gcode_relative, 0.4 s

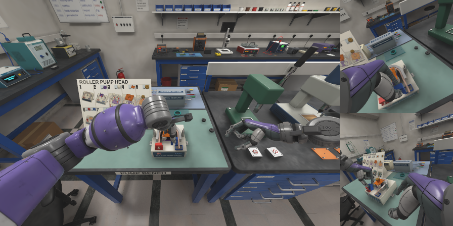R 386 -237 184, -19 68 -71, 96 27 0, 26, tips 15 18 124, 15 75 125, 6 44 74, -10 40 66. L 428 -16 144, -19 -20 -96, -98 -2 20, 4, tips 15 -33 124, 16 -59 126, 7 -45 63, -10 -43 56. Base. Head 0 41. Camera 135 0 545, 75 0 -66, 0 -100 0

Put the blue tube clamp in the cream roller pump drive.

T2 G91 G1 X7.7 Y-19.0 Z-15.9 A-0.4 B0.7 C-0.4 S0.0
